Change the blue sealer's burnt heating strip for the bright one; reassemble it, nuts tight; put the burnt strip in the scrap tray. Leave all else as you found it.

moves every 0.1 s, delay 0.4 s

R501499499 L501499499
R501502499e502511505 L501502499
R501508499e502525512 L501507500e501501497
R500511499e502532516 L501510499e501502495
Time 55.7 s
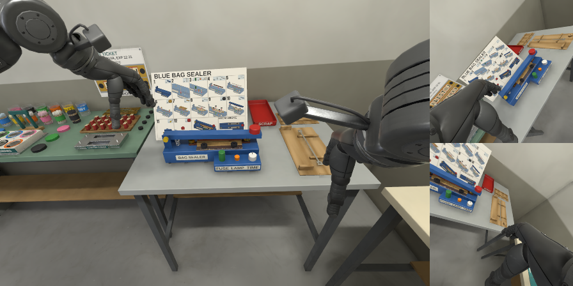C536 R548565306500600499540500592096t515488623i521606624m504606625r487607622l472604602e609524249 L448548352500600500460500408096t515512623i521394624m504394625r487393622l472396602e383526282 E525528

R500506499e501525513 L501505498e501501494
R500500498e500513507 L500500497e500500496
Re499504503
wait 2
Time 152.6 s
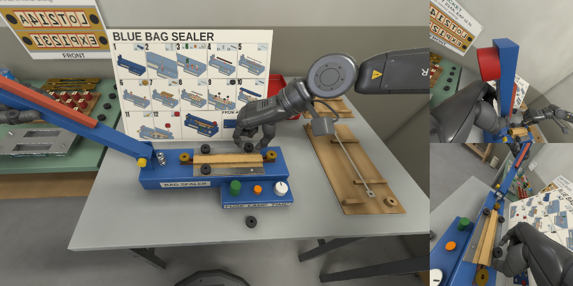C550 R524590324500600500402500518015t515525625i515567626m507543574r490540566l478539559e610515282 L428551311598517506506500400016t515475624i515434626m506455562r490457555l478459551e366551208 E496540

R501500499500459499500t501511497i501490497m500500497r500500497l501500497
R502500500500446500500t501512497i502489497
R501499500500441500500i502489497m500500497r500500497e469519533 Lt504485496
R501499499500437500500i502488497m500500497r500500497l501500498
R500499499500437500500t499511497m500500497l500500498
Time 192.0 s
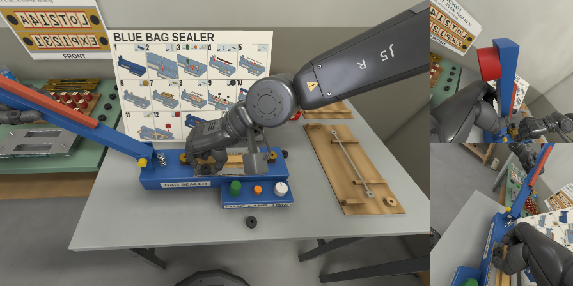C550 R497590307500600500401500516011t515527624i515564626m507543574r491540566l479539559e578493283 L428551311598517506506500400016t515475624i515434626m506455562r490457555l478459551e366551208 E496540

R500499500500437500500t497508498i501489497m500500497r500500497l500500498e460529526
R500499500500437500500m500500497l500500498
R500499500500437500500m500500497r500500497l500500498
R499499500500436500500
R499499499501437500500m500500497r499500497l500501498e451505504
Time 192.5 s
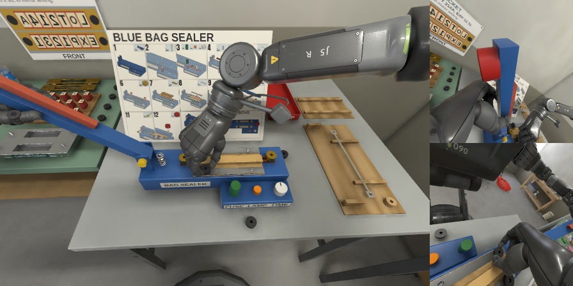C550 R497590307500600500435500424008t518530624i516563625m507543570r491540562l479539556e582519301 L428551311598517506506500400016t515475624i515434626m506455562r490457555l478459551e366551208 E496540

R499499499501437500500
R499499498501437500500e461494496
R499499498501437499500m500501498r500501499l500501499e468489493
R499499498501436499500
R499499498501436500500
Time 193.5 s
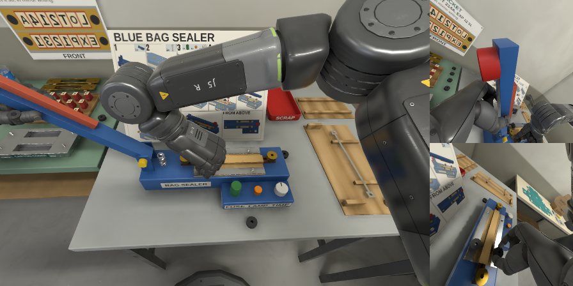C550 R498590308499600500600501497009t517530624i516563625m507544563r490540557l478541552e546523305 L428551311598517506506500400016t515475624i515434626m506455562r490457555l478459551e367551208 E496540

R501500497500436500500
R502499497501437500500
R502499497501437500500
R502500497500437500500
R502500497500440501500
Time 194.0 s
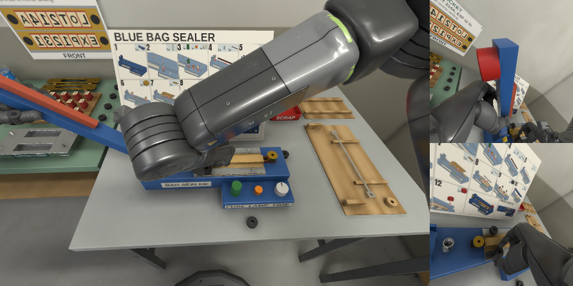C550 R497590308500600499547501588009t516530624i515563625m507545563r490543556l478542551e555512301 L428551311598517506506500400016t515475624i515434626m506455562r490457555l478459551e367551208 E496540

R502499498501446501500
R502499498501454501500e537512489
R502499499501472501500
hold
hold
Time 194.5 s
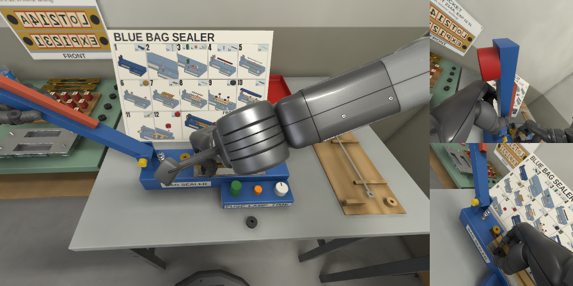C550 R497590307500600499444501583009t515530624i515563625m507545563r490543556l478542551e585519300 L428551311598517506506500400016t515475624i515434626m506455562r490457555l478459551e366551208 E496540

hold
R502499499t499504499i501495499
R502498499500503500500t500499500i500501500
R502499499500519500500e489500506
R501499499500538500500t500498500i500501500
R500499498500551500500t500497500i500501500
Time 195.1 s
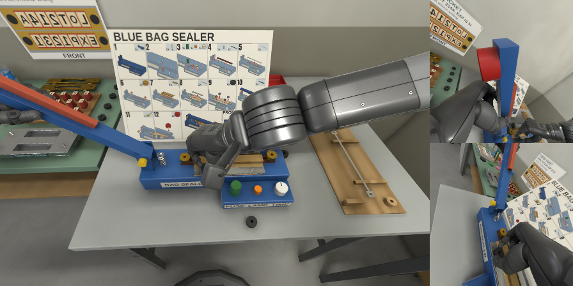C550 R497590307500600500420500560009t515530624i515563625m507545563r490543556l478542551e594522297 L428551311598517506506500400016t515475624i515434626m506455562r490457555l478459551e366551208 E496540

R500499499500557500500t500496500i500502500e441480511
R501499499500561500500i500502499
R501499499500562499500m500500501r500500501l500500501
R501498499500562499500t500499500i500502500m500499505r500500503l500498504e443494503
R501499499499562500500m500498507r500499503l500499503
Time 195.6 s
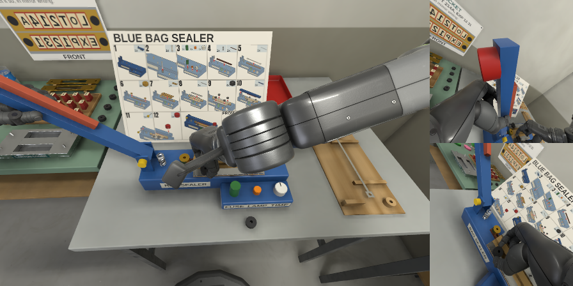C550 R497590307500600499465500594014t515527624i516567626m507545563r490543556l478542551e578518302 L428551312598517506506500400016t515475624i515434626m506455562r490457555l478459551e366551208 E496540

R501499499499563500500m499498508r500498507l501498505e455495495
R501499499499563499500m499500506r500499504l500500503
R501498499500563500500m500500504r499500504l500500503e477517505
R501500499500562500500r500500502l500500502
R502500500500562500500r500500502
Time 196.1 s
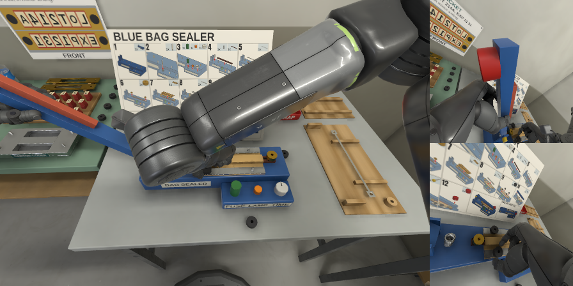C550 R497590307499600500560501580017t515524624i515569625m507544567r490542558l478541554e555516303 L428551311598517506506500400016t515475624i515434626m506455562r490457555l478459551e367551208 E496540

R502499499500562500500m500500501e502508505
R502499499499561500500r500499501l501500501
R501499499500562500500r500499501
R501499499500563500500r500499501
R501499499500562501500l500499501
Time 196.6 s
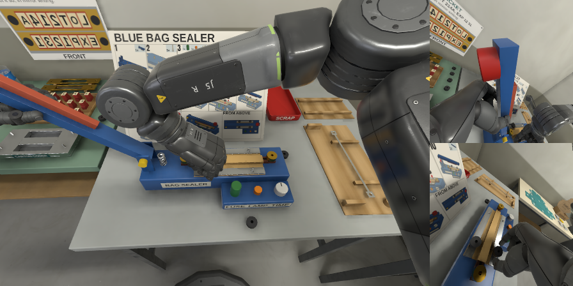C550 R497590307500600500595500470017t515524624i516570625m507543573r490541564l478540558e546522305 L428551312598517506506500400016t515475624i515434626m506455562r490457555l478459551e367551208 E496540

R502499499500563501500
R502499499500563501500
R501499499500561501500
R501499499500562501500e547481482
R501498498500562501500
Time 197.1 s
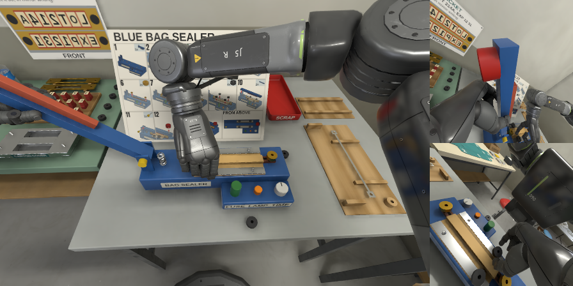C550 R497590307500600500526500403017t515524624i516570625m507543574r490540566l479540559e557524306 L428551311598517506506500400016t515475624i515434626m506455562r490457555l478459551e367551208 E496540

R501498498500562501500
R501498497500561501500
R500499497500562501500
R501498498501548501500
R502498499501525500500
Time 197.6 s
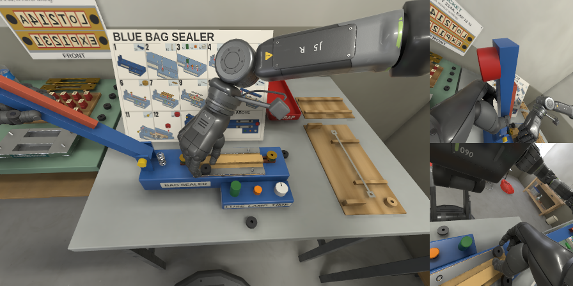C550 R497590307501600499417500444017t515524624i516570625m507543574r490540566l478539560e584513297 L428551311598517506506500400016t515475624i515434626m506455562r490457555l478459551e366551208 E496540

hold
hold
hold
hold
hold
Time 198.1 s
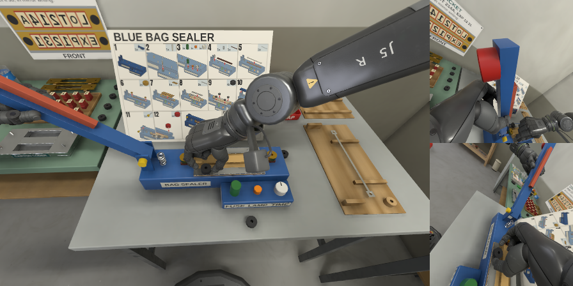C550 R497590307500600500402500519017t515524624i516570625m507543574r490540566l478539560e578492283 L428551311598517506506500400016t515475624i515434626m506455562r490457555l478459551e367551209 E496540

R500499498
hold
hold
hold
R501499499500501500500t500504500i499496500
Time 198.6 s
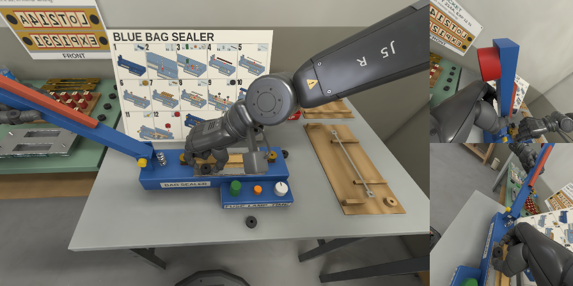C550 R497590307500600500402500518017t515524624i516570625m507543574r490540566l478539560e577492283 L428551311598517506506500400016t515475624i515434626m506455562r490457555l478459551e366551208 E496540

hold
R501500499t500504500i500496500
R501500499500495500500t500504500i500495500
R500500498500474500500t500499500i500495500e521530522
R501499499500452500500t500501500i500499500
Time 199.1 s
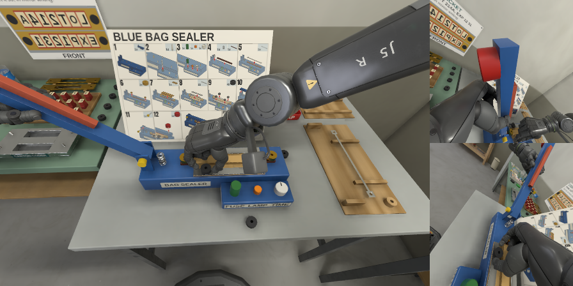C550 R497590307500600499402500519014t515526624i515568625m507543574r490540566l478539560e577492283 L428551311598517506506500400016t515475624i515434626m506455562r490457555l478459551e366551208 E496540

R502499501500441501500t501505499i501497499m500501499l500500499
R502500502501439501500t500511498i501493498m500500497r500500497l501500497
R501500500500437500500t501511497i502489497
R500499499500437500500t499510497m500500497r500500497l501501497e457527525
R500499500500438500500t499511497i502488496m500500497r500500497l501501497
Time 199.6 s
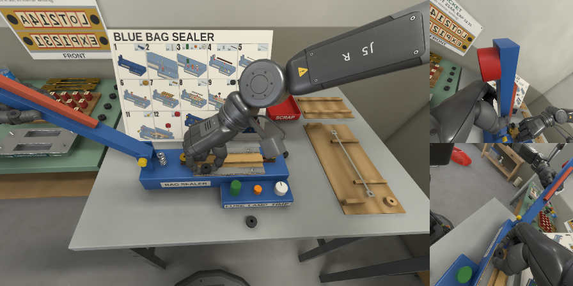C550 R497590307500600500407500464011t515528624i515564626m507543574r490540566l478539560e585510295 L428551311598517506506500400016t515475624i515434626m506455562r490457555l478459551e366551208 E496540

R500499499500437500500t498511497m500500497r500500497
R500500499500437500500m500500497r500500497l500500498
R500499499501437500500i501489497m500500497r500500497l500500498e451502502
R499499499501437500500 Lt502485496
R499499498501438499500m500500497r500501498l500501498
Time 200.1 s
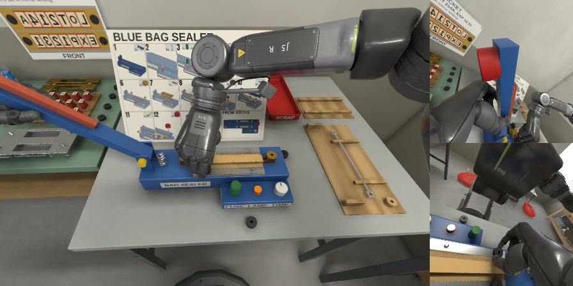C550 R497590307500600500481500402009t517529624i516563625m507544570r490540561l479540555e570523305 L428551311598517506506500400016t515475624i515434626m506455562r490457555l478459551e366551208 E496540

R499500498501438499500
R499499498501438500500
R499499498501437500500t497510497m500501498r499501499l500501499
R499499497501436500500e496479491
R499499497501436500500e500460482
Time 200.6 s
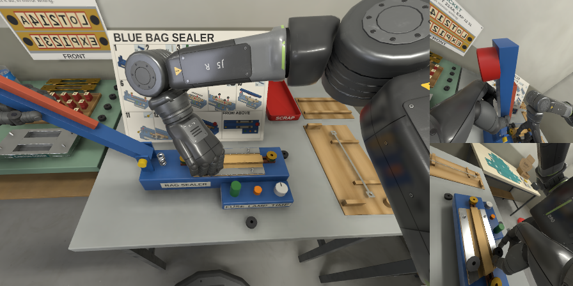C550 R498590307500600499586500450009t517529624i515563625m507544565r491540558l479541552e547525306 L428551311598517506506500400016t515475624i515434626m506455562r490457555l478459551e367551208 E496540

R500499497501436500500t497509498r500502499e510462483
R501499497500437500500
R501500497500437500500
R501500497500438501500
R501499497500437501500
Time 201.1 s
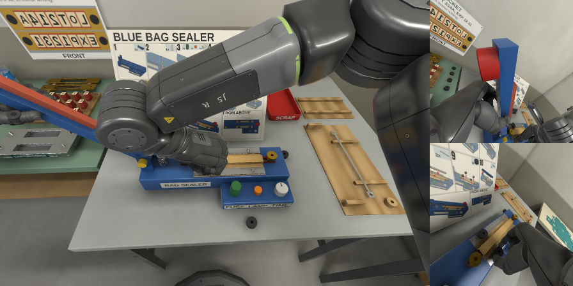C550 R497590307500600500583500556009t516530624i515564626m507545563r490542557l478542551e548512300 L428551311598517506506500400016t514475624i515434626m506455562r490457555l478459551e367551208 E496540

R501499497500437501500
R502500496501438501500i503486496
R502500497501442501500
R502500497501447501500e547515488
R501499498501459501500
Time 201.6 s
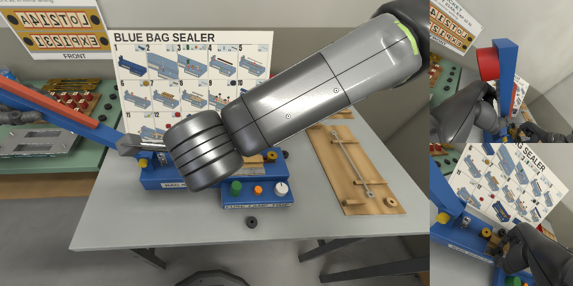C550 R497590308500600499486501599009t516530624i515564626m507545563r490543556l478542551e573514301 L428551311598517506506500400016t514475624i515434626m506455562r490457555l478459551e367551208 E496540

R501499498501478501500
hold
hold
R502499499t499508498i500490497
R502498499499503500500t500503499i500496499
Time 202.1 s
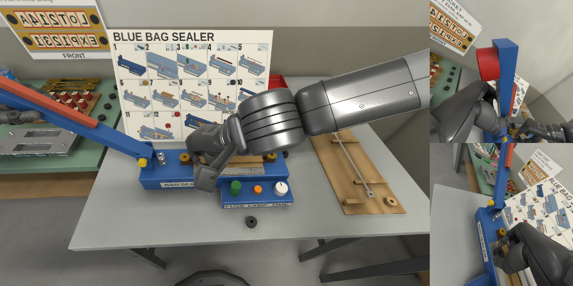C550 R497590307500600501420500560009t515530624i517563626m507545563r490543556l478542551e593520297 L428551311598517506506500400016t514475624i515434626m506455562r490457555l478459551e366551208 E496540

R502498499499520500500t500499500i500501500e488501506
R502499499499538500500t500498500
R501499499500550500500t500498500i500501500
R500499499500557500500t500497500e440481511
R500499499500562500500t500495500i500504499m500500501r500500501l500500501
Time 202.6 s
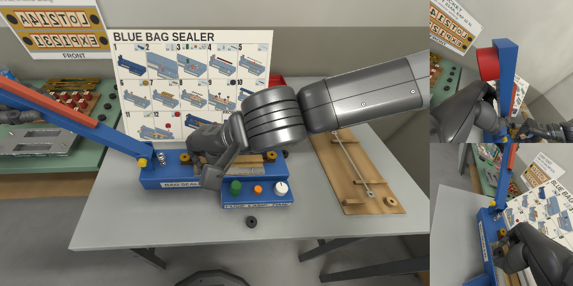C550 R497590307500600500423500563010t515530624i516564626m507545563r490543556l478542551e594520297 L428551311598517506506500400016t514475624i515434626m506455562r490457555l478459551e366551208 E496540

R501499499500563499500t500496500i499504499m500499505r500499502l500499501
R501499499500563499500i499504499m500498507r500498506l501498505e440494502
R501499499500562499500i499501500m500499507r500499504l500499503
R501499498500563499500m499500506l500499502e456500498
R501500498499562500500r500498503l501498503
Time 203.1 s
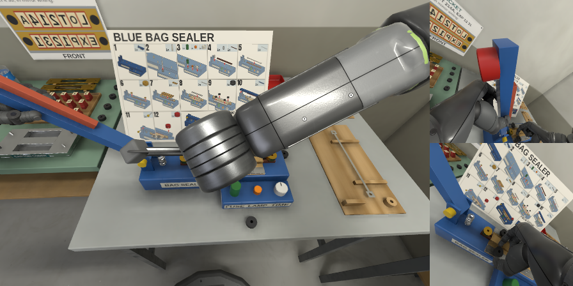C550 R497590307499600499519501598017t515524624i516569625m507544564r490543557l478541552e565515302 L428551311598517506506500400016t514475624i515434626m506455562r490457555l478459551e367551208 E496540

R500499499500563500500r500498504e479521507
R501500500500562500500m500500502e491529511
R502500500499562500500r500500502l500500501
R502499499500562500500l500501501e506519508
R501499499500561500500m500501500r500501501
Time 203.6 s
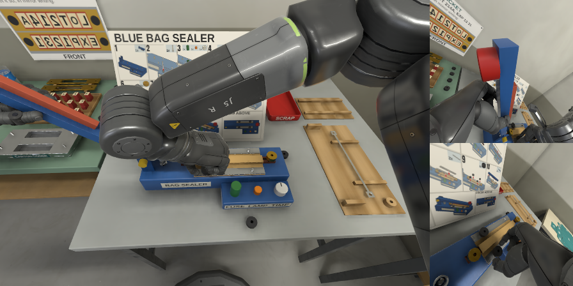C550 R497590307500600500597500525018t515524624i515570625m506543573r490540563l479538557e546518303 L428551312598517506506500400016t514475624i515434626m506455562r490457555l478459551e367551209 E496540

R501499499500562501500l500501501
R502499499500562500500
R502499499500562500500e538498500
R501499499500562501500
R501498499500562501500
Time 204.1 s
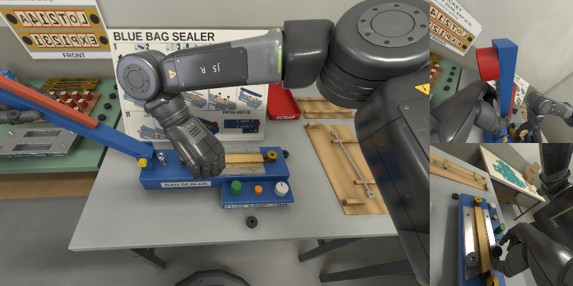C550 R497590307500600500565500424018t515524624i515570625m506543574r490540566l479539559e551527307 L428551311598517506506500400016t514475624i515434626m506455562r490457555l478459551e367551208 E496540

R502499499500562501500
R501499499500561500500e549482482
R501499498500563501500
R501499498501563501500
R501499498501561501500e513450466
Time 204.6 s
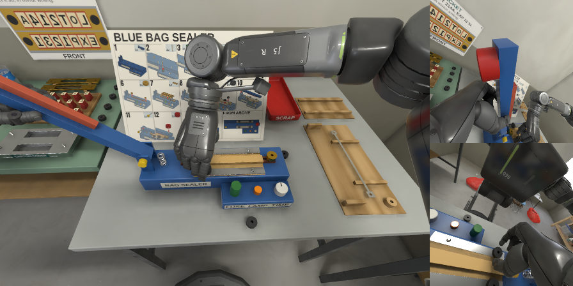C550 R497590307500600500460500408018t515524624i515570625m506544574r490540566l479539559e574525305 L428551311598517506506500400016t514475624i515434626m506455562r490457555l478459551e366551208 E496540

R500498497500559501500 Lt504485496
R500498498500548501500
R502498499501526501500
R502499500501509500500
hold
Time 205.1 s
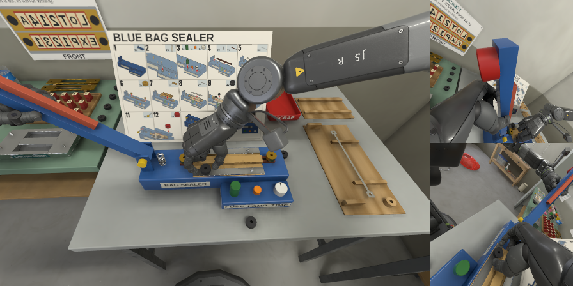C550 R496590307500600499400500495018t515524624i515570625m506544574r490540566l479539559e584503290 L428551311598517506506500400016t515475624i515434626m506455562r490457555l478459551e366551208 E496540

R502499499
Rt500505500i499496500
R501499498
R501500498i500495500
R501500499t500504500i500495500
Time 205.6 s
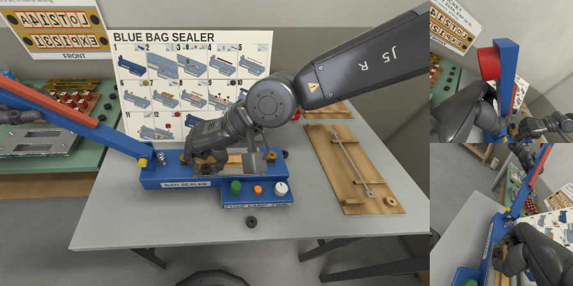C550 R497590307500600500402500519018t515524624i515570625m506544574r490540566l479539559e578493283 L428551311598517506506500400016t515475624i515434626m506455562r490457555l478459551e366551208 E496540

R500500499500488500500t500504500i500495500
R500500499500465500500t500499500i500495500e528547531
R502500501500447500500t501503499i501497499
R502499502500439500500t500508498i501494498m500500498r500500498l500500499
R501499501500437500500t500513497i502491497m500500497r500500497l501500497
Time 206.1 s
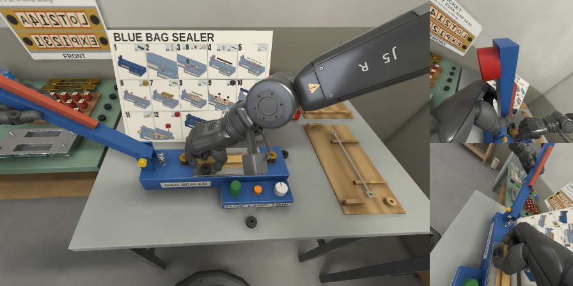C550 R497590307500600500401500513011t515528625i515564626m506544574r490540566l479539559e580496286 L428551311598517506506500400016t515475624i515434626m506455562r490457555l478459551e367551209 E496540

R500499500500436501500t498511497i501489497m500500497
R500499499500437501500t498512497m500500497r500500497l501501497
R500499499500437500500i501489497m500500497r500500497
R499498499500437500500m500500497l500500498e447509510
R499499499501437500500t497511497m500500497r500500497l500500498
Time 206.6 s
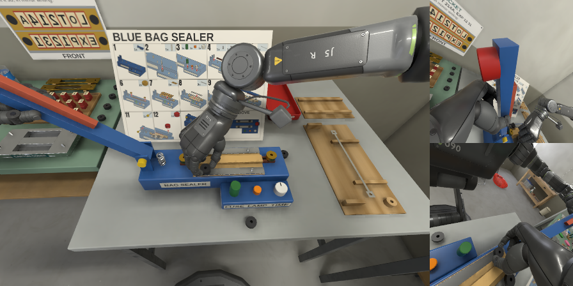C550 R497590307501600500430500428009t517529624i516563625m506544572r490540564l479539557e583519300 L428551311598517506506500400016t515475624i515434626m506455562r490457555l478459551e366551208 E496540

R499499499501437500500
R498499498500437500500m500500497r500501497l500501498e458496497
R498499498500437499500e463483491
R499499497501437499500m500500497l500501498
R499499497501436500500t496511497r499501498
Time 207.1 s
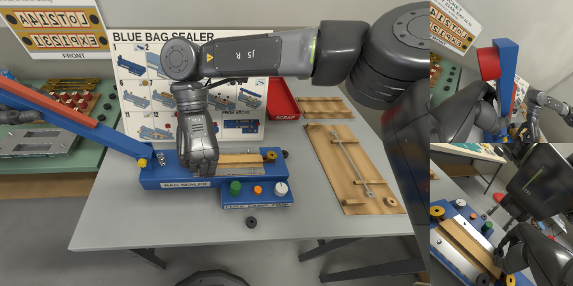C550 R498590307499600500544501410009t517529624i515563625m506544567r491540559l479540554e556528307 L428551311598517506506500400016t515475624i515434626m506455562r490457555l478459551e366551208 E496540

R499499497500436500500
R499499497501437500500e500476490
R500499496501436500500i502488496m500501499r500502499l500501500e508470488
R500499496500437500500e519478492
R501499496500437500500e531489497
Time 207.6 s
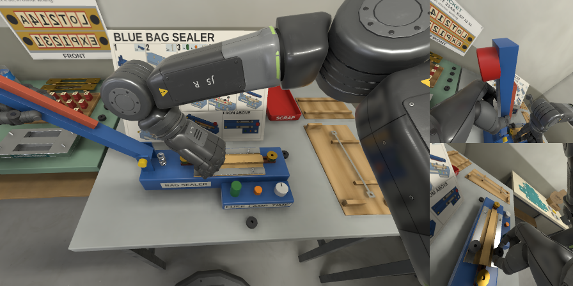C550 R498590307499600500599501489009t517529624i515563626m507544564r490541557l478541551e546523305 L428551311598517506506500400016t515475624i515434626m506455562r490457555l478459551e367551208 E496540

R501499497500436500500e540500501
R502499497501437500500
R502499497501437500500
R502499497501437500500
R502499497500439500500
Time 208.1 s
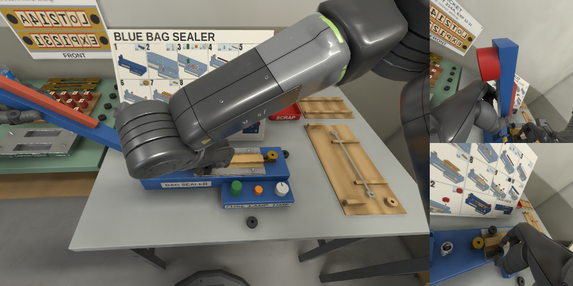C550 R497590307499600499543501590009t515530624i515564625m507545563r490543556l478542551e558514302 L428551311598517506506500400016t515475624i515434626m506455562r490457555l478459551e367551208 E496540

R503499498501444500500
R502499499501450501500e543515488
R502497499501467501500
R502495499500485501500
hold
